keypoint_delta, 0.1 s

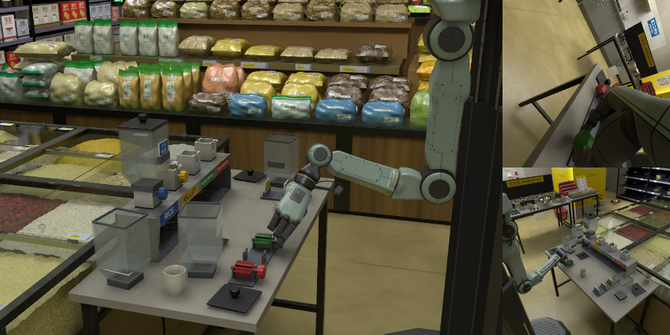R 77 753 1597, -40 91 13, -30 1 -95, 16, tips 20 31 148, 20 79 150, 8 52 86, -14 49 76. Base. Camera 1512, 0 32 95, 100 1 0

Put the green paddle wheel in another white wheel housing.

R499472501495500486504500514t502525493i504475492m500500496r500500498 B500500500
